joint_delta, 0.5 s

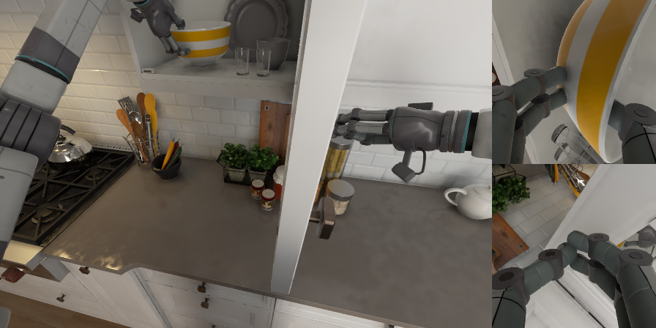R joints 46 45 -20 117 -93 62 126, 493 -81 1446, 49 81 -32, -48 56 68, 0, tips 0 -6 144, 12 2 146, -12 2 146. L joints 99 36 -48 48 -116 82 -2, 763 355 1545, 73 -12 -68, 67 -8 73, 2, tips 0 6 145, 12 -13 146, -12 -11 147. Torso joints 444. Camera 84 19 1642, 79 17 -59, 21 -98 0

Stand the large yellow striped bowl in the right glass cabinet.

R499501501502501500500500t500500499i500499500m500499500 L510468493434491486478499t500479488i500520490m500525488
